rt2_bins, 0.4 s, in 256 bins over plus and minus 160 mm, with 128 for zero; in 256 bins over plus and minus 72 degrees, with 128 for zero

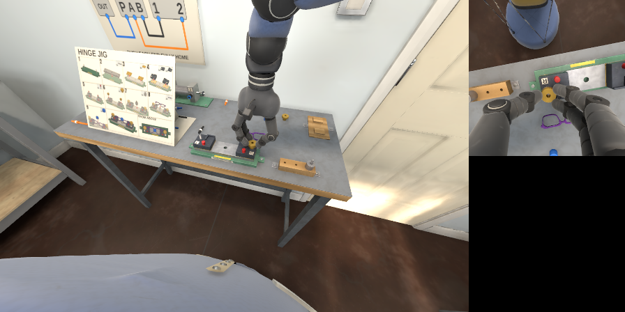R 496 110 82, 0 0 -100, 13 99 0, 17, tips 0 -20 176, 15 20 177, -15 20 178. Base. Camera 128 27 426, 61 25 -75, 38 -93 0

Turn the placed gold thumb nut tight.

0 126 129 128 128 128 70 252 128 125 130 128 129 129 128 129 129 128 128 128
